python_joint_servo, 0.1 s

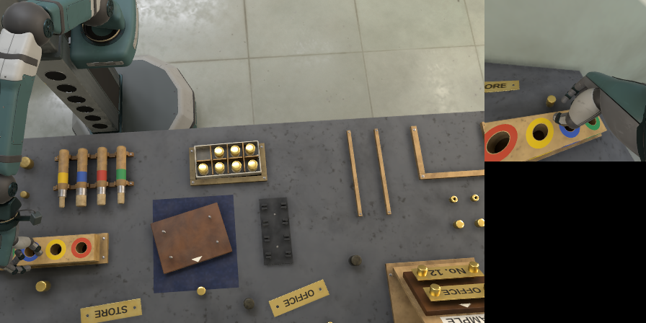R joints 103 36 72 30 31, -68 -708 100, 27 -21 -94, -61 -80 1, 15, tips 15 26 124, 15 69 126, 7 43 74. Torso joints 477. Base. Camera 436 -795 1207, 2 27 -96, 100 -6 1
arm.servo_j([1.792, 0.630, 1.252, 0.530, 0.549])
arm.gripper.move(0.015)
arm.move_thumb(0.015, 0.026, 0.124)
arm.move_index(0.015, 0.069, 0.126)
arm.move_middle(0.007, 0.043, 0.074)
torso.move(0.477)
base.move(0.000, 0.000, 0.000)

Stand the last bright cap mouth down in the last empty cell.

arm.servo_j([1.785, 0.790, 1.015, 0.623, 0.492])
arm.gripper.move(0.016)
arm.move_index(0.015, 0.068, 0.125)
arm.move_middle(0.007, 0.044, 0.074)
